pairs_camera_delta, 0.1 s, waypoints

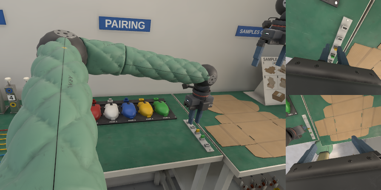R 480 -124 694, -8 89 44, 96 -5 27, 110. L 222 112 784, -8 89 44, 94 -9 34, 25. Base. Camera 494, 8 -89 -45

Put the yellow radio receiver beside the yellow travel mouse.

R: position x=-1 y=+0 z=+1 rotation rx=+0.1 ry=+0.0 rz=+0.0 | L: position x=+21 y=+19 z=-6 rotation rx=+0.1 ry=-0.2 rz=+0.1 | base forward=+0 left=+0 turn_left=+0.0
